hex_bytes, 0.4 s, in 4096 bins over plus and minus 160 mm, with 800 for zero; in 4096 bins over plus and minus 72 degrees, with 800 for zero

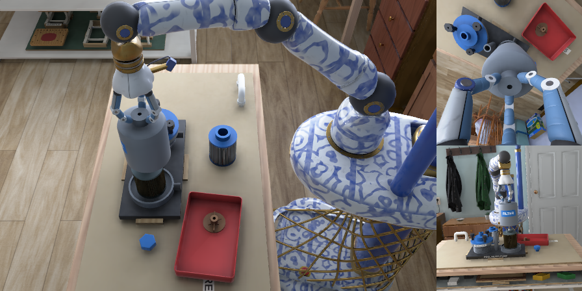R -183 713 659, 0 100 0, -3 0 -100, 34, tips 0 -24 145, 21 12 146, -23 13 146. Base. Camera 1874, 0 78 62, 100 0 0

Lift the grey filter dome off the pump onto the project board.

96F6A166B7FF7FB7F2DE1800800800800800800800800800800800800
